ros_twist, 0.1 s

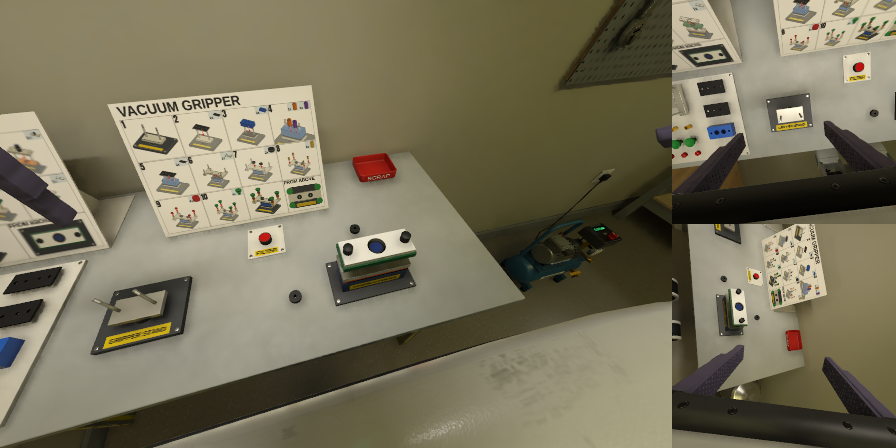R 291 -342 1235, 63 29 -72, 78 -28 56, 128. L 401 331 1083, 0 0 -100, 0 -100 0, 128. Base. Head -14 51. Camera 144 -19 1286, 61 -15 -78, -24 -97 0

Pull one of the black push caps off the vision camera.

right_twist: {linear: {x: 0.019, y: 0.087, z: 0.075}, angular: {x: 0.59, y: -0.11, z: -0.51}}
right_gripper: {position: 0.128}
left_twist: {linear: {x: 0.000, y: 0.000, z: 0.000}, angular: {x: 0.00, y: 0.00, z: 0.00}}
left_gripper: {position: 0.128}
cmd_vel: {linear: {x: 0.000, y: 0.000}, angular: {z: 0.00}}
head: {pan: 0.00, tilt: 0.00}
